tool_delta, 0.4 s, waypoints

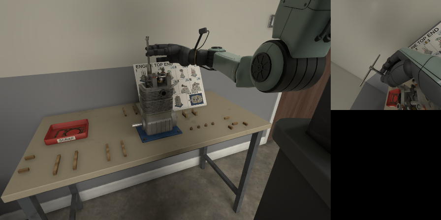R -62 94 725, -95 0 -31, -31 0 95, 4, tips 19 43 149, 31 66 150, 8 66 150, -13 50 69. Base. Camera 1218, -1 45 90, 100 1 0

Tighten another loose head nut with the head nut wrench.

R500498503500500500497t500503499i499500500m500498499r500499506 B500500500
